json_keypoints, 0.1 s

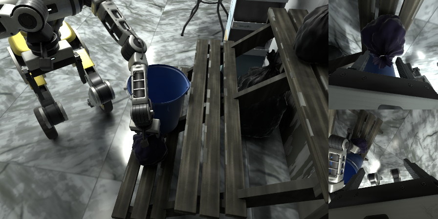R 463 -62 512, 0 0 -100, 0 -100 0, 110. L 510 173 162, -22 22 -95, -71 -70 0, 74. Camera 1031 -109 942, -56 39 -73, 58 82 0
{"right": {"points": [462.8, -61.6, 632.3, 462.8, 3.3, 512.2, 462.7, -126.7, 512.3]}, "left": {"points": [535.8, 146.7, 275.7, 476.2, 139.9, 161.7, 543.0, 206.1, 161.6]}}

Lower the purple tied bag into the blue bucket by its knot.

{"right": {"points": [462.7, -61.5, 631.9, 462.8, 3.4, 511.8, 462.7, -126.6, 511.9]}, "left": {"points": [534.9, 147.7, 271.0, 475.3, 140.9, 157.0, 542.1, 207.0, 156.8]}}
